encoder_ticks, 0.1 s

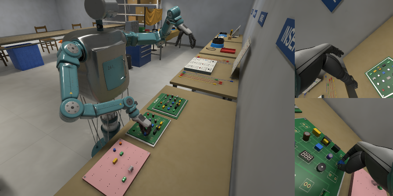R joints 44 40 -78 108 8 -69 79, 444 -155 30, 4 1 -100, 100 -1 4, 3, tips 15 34 124, 16 59 125, 7 45 63. L joints 78 60 -33 109 70 -105 34, 471 349 448, 0 0 -100, -100 0 0, 96, tips 15 12 123, 21 -106 124, 4 -106 125. Torso joints 387. Base. Camera 754 -714 682, -40 75 -53, 88 48 1
2543,2504,1160,3282,2141,1258,2943,3,15,34,124,16,59,125,7,45,63,2938,2728,1677,3288,2840,854,2433,96,15,12,123,21,-106,124,4,-106,125,387,0,0,2048

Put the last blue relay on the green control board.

2541,2504,1160,3281,2137,1262,2945,0,16,47,120,18,46,121,7,45,63,2938,2728,1677,3288,2839,855,2433,96,15,12,123,21,-106,124,4,-106,125,387,0,0,2048
